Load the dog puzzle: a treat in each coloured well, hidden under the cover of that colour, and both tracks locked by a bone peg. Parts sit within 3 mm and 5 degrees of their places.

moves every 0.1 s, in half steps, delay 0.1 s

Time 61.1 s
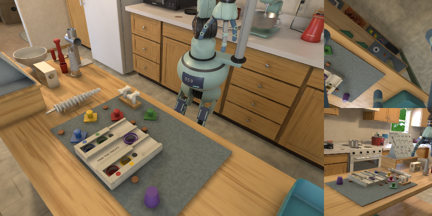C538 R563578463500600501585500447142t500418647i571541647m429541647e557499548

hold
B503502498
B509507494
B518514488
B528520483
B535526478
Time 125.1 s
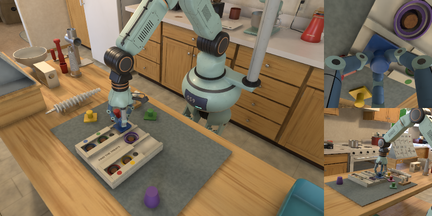C538 R467639404496600498435496424019t500484646i517509646m485509646e520524454

R506506495509500509500
hold
R500500500
Ri497498499m503499499
Ri498499499m502499499
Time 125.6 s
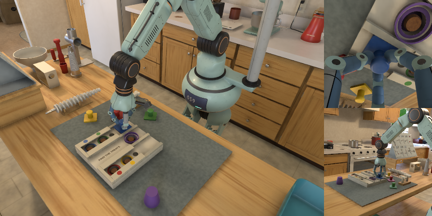C538 R468640404489599504435496424019t500484646i517510646m485509646e521525452

Rt500501500i499500500m501500500
R500500498t500499500i501501500m499501500
R495500494t500498500i502501500m498501500
R488500487
R480500480
R475500475i498499500
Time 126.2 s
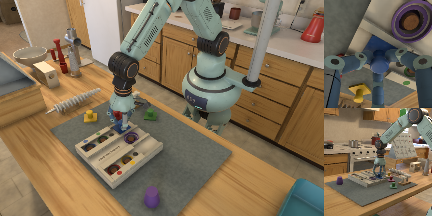C538 R467640402489599504435496424023t500483646i518511646m483510646e521526451

R470500467
R465500462
R463500458
R461500456
R461500458
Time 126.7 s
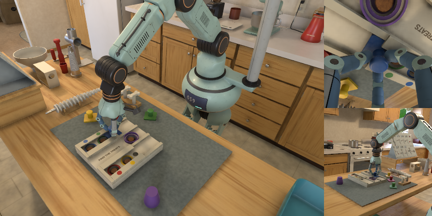C538 R458640393490599505435497424022t500482646i517510646m483510646e516534445

R461502458i499499500
R463502458
R463500458
R467500461
R473500471
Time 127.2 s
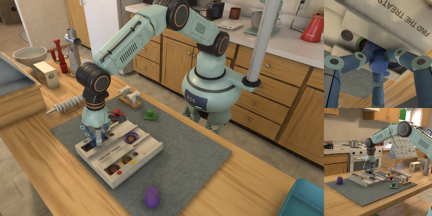C538 R447640382490599505435497424022t500482646i517510646m482510646e509548439

R482500480
R486500485
hold
Ri499499499
hold
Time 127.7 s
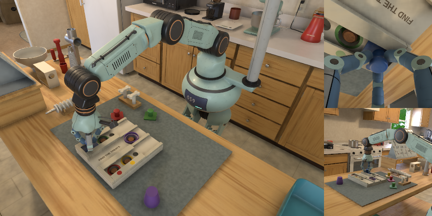C538 R443640376490599504435497424022t500482646i516510646m482510646e506557435

Rm501500500
Rt500501500
Rt500494500i504503500m496503500
Rt500492500i506504500m495503500
Rt500492500i506503501
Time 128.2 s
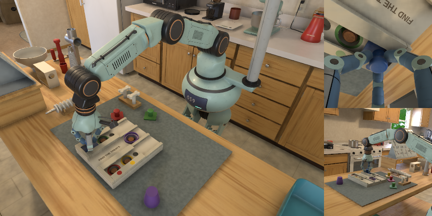C538 R443640376489599504435496424024t500481646i517510646m482511646e507557436

Rt500497500
hold
hold
R502480502500502500500t500494500i505503500m495503500
R509460509498506500500
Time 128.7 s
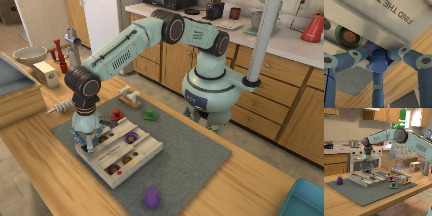C538 R443640376489599504435496424036t500474646i522513646m478513646e507557436

R530460531498518498500t500496500
R549472555496530496500
R564478571496538496500
R576482582496542496500
R582488587495540494500
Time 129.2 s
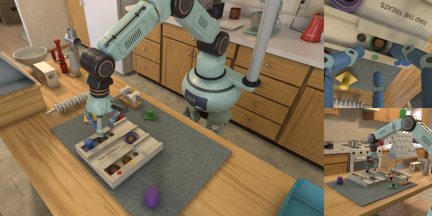C538 R455631389491600503418495443047t500469646i527516646m473516646e514537444

R582492587495540494500
R582494587497540494500
R583498589497540494500
R583502589497540494500
R580506587499540494500
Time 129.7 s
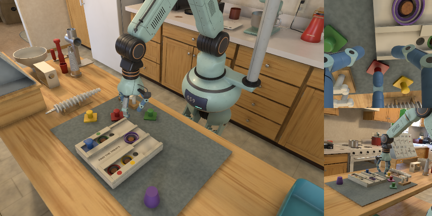C538 R478629413495600500403496478047t500469646i527516646m473516646e528516461

R571510576499540494500
R557516560499536494500
R535524538499522494500
R516528520500512496500
R505518507
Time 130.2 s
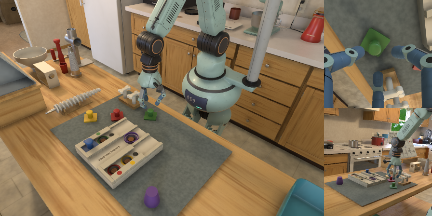C538 R493633429500600499400500507047t500469646i527516646m473516646e537508471

R502506502
hold
hold
R500522502t500504500i496498500m504498500
R503544506
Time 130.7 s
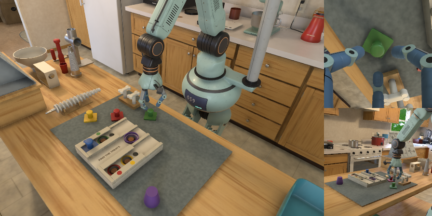C538 R494635430500600500400500509046t500469646i527516646m473516646e536508470

R502546504t500504500i496498500m504498500
R502538502t500504500i496498500m504498500
R500524502t500504500i496498500m504498500
R500512500t500504500i496498500m504497500
Rt500504500i496498500m504497500
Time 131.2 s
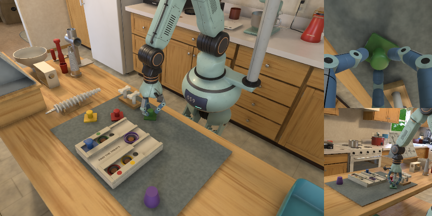C538 R494645431500600500400500509032t500476646i521512646m479513646e531512466

Rt500504500i496498500m504497500
Rt500504500i496497500m504498500
R500500500502500500500t500504500i496497500m504498500
Rt500501500i499499500m501499500
Rt500502499i496498498m504498498
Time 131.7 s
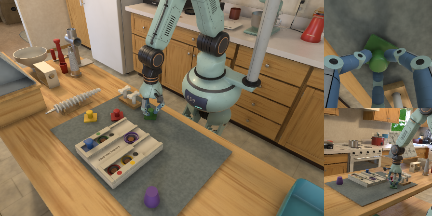C538 R494646431500600501400500509021t500481647i516509647m484509647e531512465

R500496500
R496486496500494502500t500504499i495498498m505497498
R489474489500486502500i496498499m504498499
R482470480502476502500t500503499
R470470469502466502500
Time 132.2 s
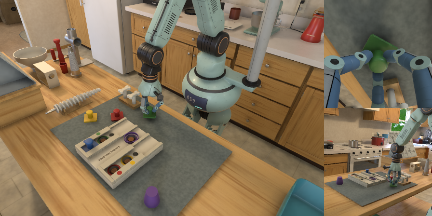C538 R493642429499600501400499501019t500482646i515509646m485509646e532511466

R461470456504460504500
R452470447504454504500
R447470442506450503500
R445472442506450503500
R445476442506450503500
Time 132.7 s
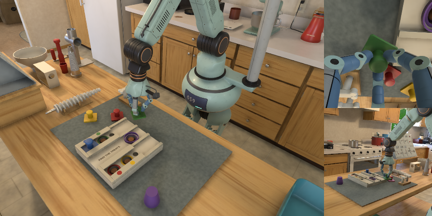C538 R480633416496600504408498460019t500482646i515509647m485509647e530514462

R448484446506454503500
R456492453506458503500
R468500465504466504500
R479512478502478502500
R489522489500488502500
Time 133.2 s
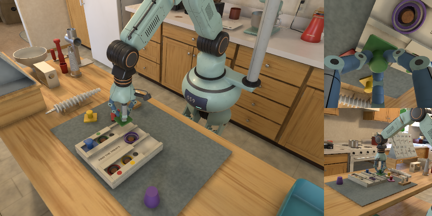C538 R468631404492599507430499429019t500482646i515509647m485509647e524522454

R498518496
hold
R500500502500500500500
hold
R500502500
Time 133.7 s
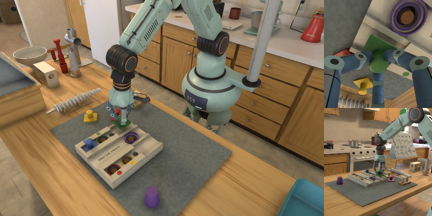C538 R467634403491599507433499426019t500482646i515509647m485509647e522524452

R500514500
R502524502500500502500
R506522499
R507512495
R504506496496500496500
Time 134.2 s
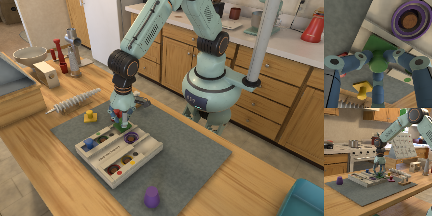C538 R468638403490599507433499426019t500482646i515509647m485509647e522525451

R498506500491500491500
R494508505488500487500
R493508505488500487500
R494504503493500491500
hold
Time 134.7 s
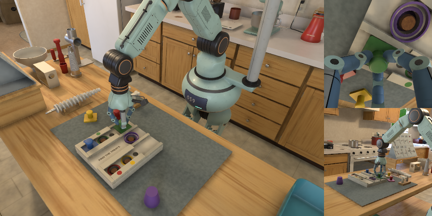C538 R467640403499600499432499426019t500482646i515509647m485509647e519526453

hold
Rt500502500i498498499
R500500502t500501500i499499500m501499500
R500500500t500499500i501501500m499501500
R495500494t500498500i501501500m498501500
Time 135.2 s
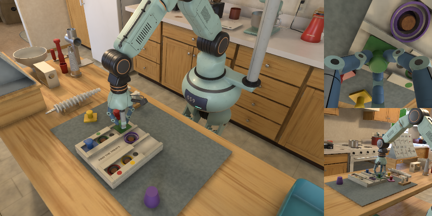C538 R467640403500600499432499426020t500482647i516509647m484509647e518526453

R488500487
R482500480
R477500474t500501500
R472500469t500501500i501501500
R468500463
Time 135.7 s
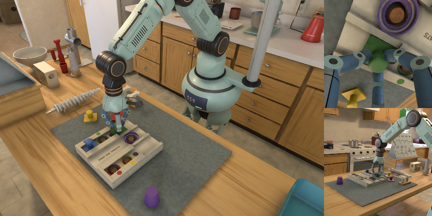C538 R463640398500600499432499426023t500481647i516509647m483510647e516529450

R463500460
R463500460
R468500465
R475500473
R482500480
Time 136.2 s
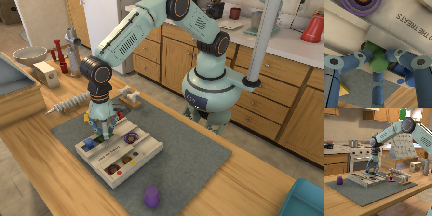C538 R454640388500600499432499426023t500481647i517510647m483510647e510540445

R488500485t500499500
R493500493
hold
R500500500
hold
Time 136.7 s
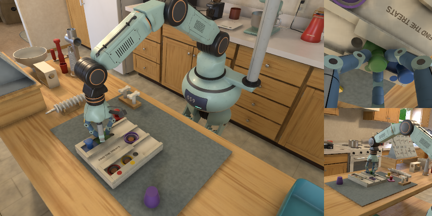C538 R451640386500600499432499426024t500480647i517510647m483510647e509544443

Rt500495500i505502500m495503500
Rt500494500i505503500
hold
hold
hold
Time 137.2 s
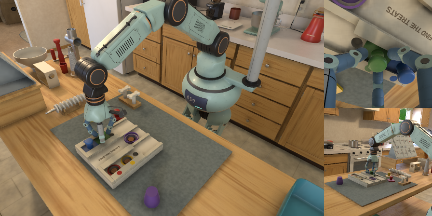C538 R451640386500600499432499426035t500474647i522513647m478513647e509543443

hold
R500480502500502500500t500494500i505503500m495503500
R501460510500506502500
R508460537498516504500t500496500
R513470565497528506500
R518478589497536506500
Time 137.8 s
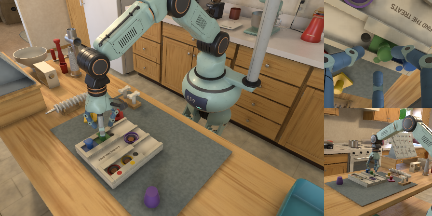C538 R453633391497600498426497433046t500469647i527516647m473515647e511537446

R520484604497538508500
R521490610497540508500
R522496608497540506500
R519506594497536506500
R513514575497530506500
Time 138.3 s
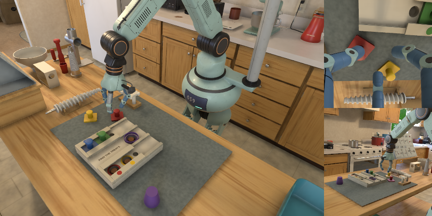C538 R458630419488599496408488464047t500469647i527516647m473516647e521518462

R505522546496520504500
R500526522498510500500
R499518506500504500500
R498508502
hold
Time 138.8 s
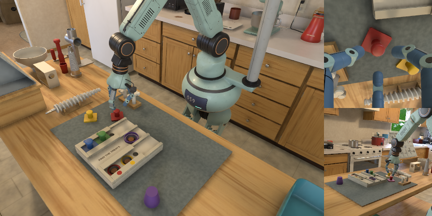C538 R459635428485599496404484477047t500469647i527516647m473516647e523515467

R500500500
R500502498t500506500i495497500m505497500
R498522500502496500500
R494542503502494500500t500506500i495497500m505497500
R494546503t500506500i495497500m505497500
R494538501t500506500i495497500m505497500
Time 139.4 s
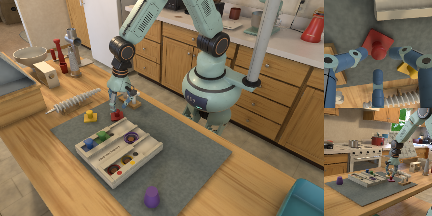C538 R459640428485599496405485474036t500474647i523513647m477513647e520518465

R496522500t500506500i495497500m505497500
R498510500500498500500t500506500i495497500m505497500
R500504500t500504500i499499500m503499500
Rt500503498i495497497m505497497
Ri494496497m505497497
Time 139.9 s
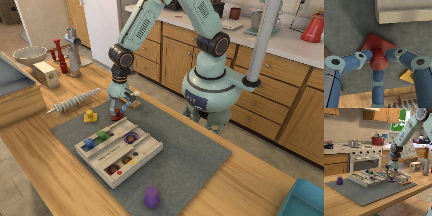C538 R458645429485599496405485473024t500482647i518511648m482510648e517520463

Ri494497497
Ri495498498m504499498
Rt500503499
R502496498
R504476496500498500500
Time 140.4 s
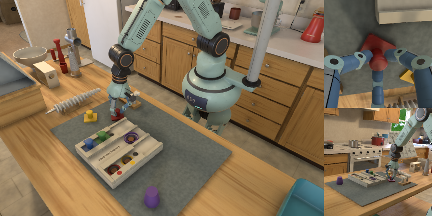C538 R458645429486599496405485473023t500482646i517510647m483509646e517520463

R507452491500494498500
R517434476498488496500
R529428458498480496500
R547434434498474496500
R562448412495472494500
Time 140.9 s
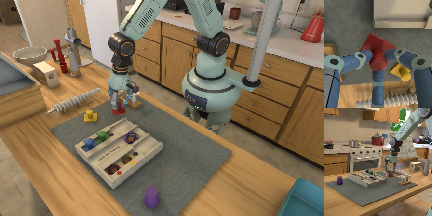C538 R462632423488599494407486465023t500482646i517510647m483510646e524515466

R571468399493470495500
R573488397494470497500
R575504397494470497500
R573514399493470495500
R562524410494472497500
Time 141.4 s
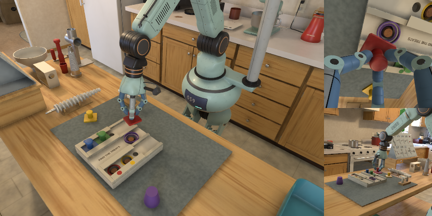C538 R480625397494599487420487441023t500482646i517510647m483510646e531514460

R552532428494476497500
R535536454494482499500
R515534476496490498500
R505522491
R500506498498500500500
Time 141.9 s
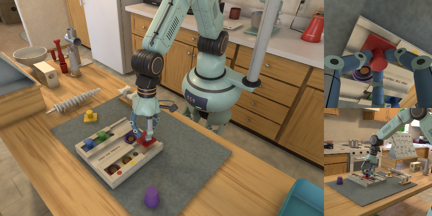C538 R492633380499598482433486427023t500482646i517510647m483510646e531520450

hold
hold
R500502504
R503506508498500500500
R501514506498500498500
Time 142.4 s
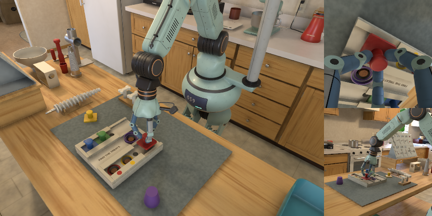C538 R492634380499598481433485428023t500482646i517510647m483510646e531520450

R498518504
R494514505
R493508507
R496506504502500504500
R502508498507500509500
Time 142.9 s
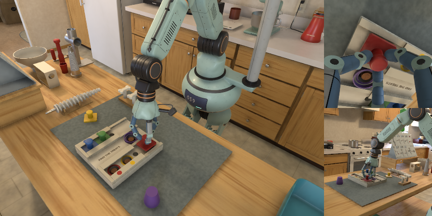C538 R492637381499598480433485428023t500482646i517510647m483510646e530521450

R507508493512500513500t500502499i495498498m504499499
R509508491512500513500
R506506495507500509500m503499499
hold
hold
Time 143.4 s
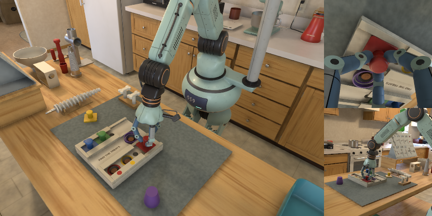C538 R492639381490599488434485426020t500483646i515510646m485510646e532522447

hold
Ri498499499m502499499
Rt500501500i499499500m501500500
Rt500499500i501501500m499501500
Rt500498500i501501500m498501500
hold
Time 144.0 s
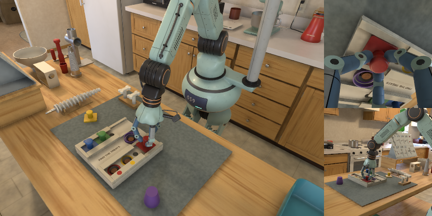C538 R492639381490599488434485426022t500482646i516510646m484510646e532522447

hold
R500500498
R495500493
R488500487
R482498480
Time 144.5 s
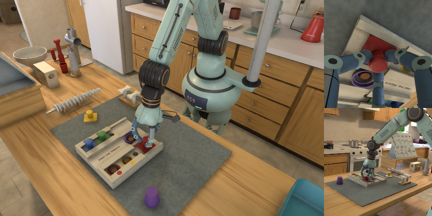C538 R492639380490599488434485426024t500481646i517511646m483511646e531523446

R477498474
R470500469
R465500462
R463500460
R461500458m501500500
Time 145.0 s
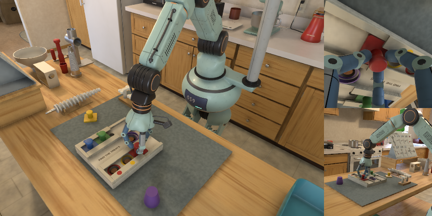C538 R484639371490599488434485426024t500480646i517511646m482511646e528529442

R461500460
R461500458
R463500458
R463500460
R468500465
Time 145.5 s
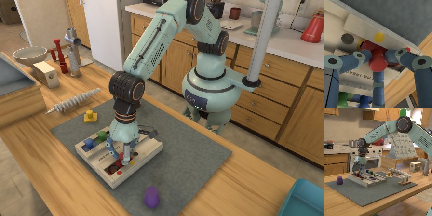C538 R473639360490599489434485426024t500480646i517511646m483511646e522540435

R473500471
R481500478i500499499m501499499
R486500485
hold
R498500498
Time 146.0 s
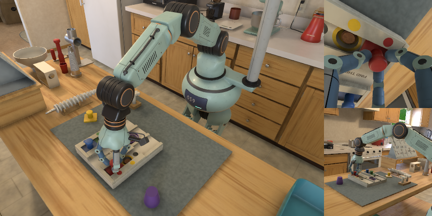C538 R468639354490599488434485426024t500480646i517511646m483511646e519549430

hold
hold
Rt500495499i504502500m496502500
Rt500494500i505503501m494503501
hold
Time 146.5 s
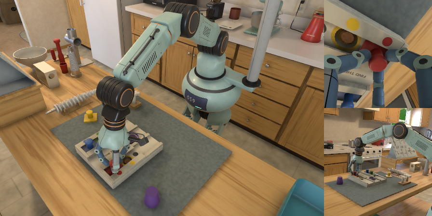C538 R468639354490599488434485426028t500478646i519511646m481512646e519550430

Ri502501501m497501501
hold
hold
R498478502t500494501i505503500m495503500
R495458509500504500500
R483454530502510498500t500495500i504502500m496502500
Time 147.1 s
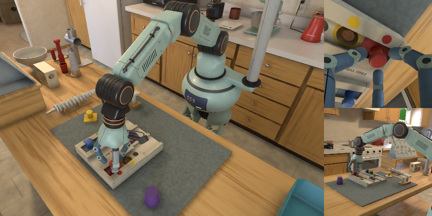C538 R467636354490599488434484427041t500471647i524514647m475514647e519549431

R468464558503518494500
R454470578501524494500
R448480590503524494500
R445486599503524494500
R443492601503524494500
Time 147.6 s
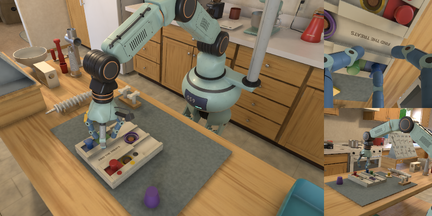C538 R457628373493599492421489440047t500468646i527516647m473516647e516540440

R445496599503522494500
R445500597506522495500
R445502599506522495500
R445504597504522496500
R445510597504524496500
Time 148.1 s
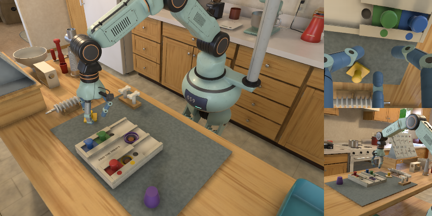C538 R442628400497600496409495458047t500468646i527516647m473516647e509534452

R445514597506524495500
R453516584506522497500
R462520569506522497500
R477526543504514498500
R486528520502506500500
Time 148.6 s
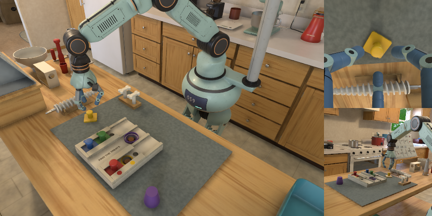C538 R430632423500600500402500478047t500468646i527516647m473516647e502536461

R495518507
hold
hold
hold
R500522500t500505500i495497500m505497500
R500542500
